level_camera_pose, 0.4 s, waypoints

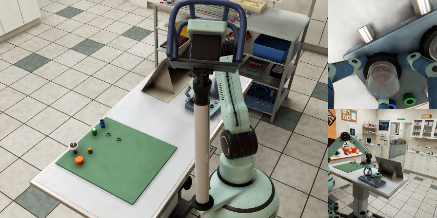R 177 1172 1470, 0 100 0, 100 0 -7, 50, tips 0 -33 146, 30 15 147, -27 18 146. Base. Camera 1225, 0 64 76, 100 0 0
R544793617500600500600500493050t500500500i500500500m500500500 B500500500

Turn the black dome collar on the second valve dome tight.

R544793618500600500600500498059t500496500i503502500m496502500
